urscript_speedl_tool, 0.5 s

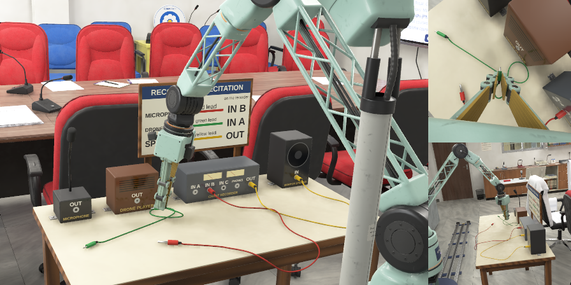R -131 706 1642, -18 98 5, 30 1 95, 10. Base. Camera 780, 1 29 96, 100 -5 0

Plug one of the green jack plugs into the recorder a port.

speedl(in_tool([-0.087, 0.123, -0.024, -0.16, 0.12, 0.70]), a=5)
rq_move(255)
set_base([0.000, 0.000, 0.000])
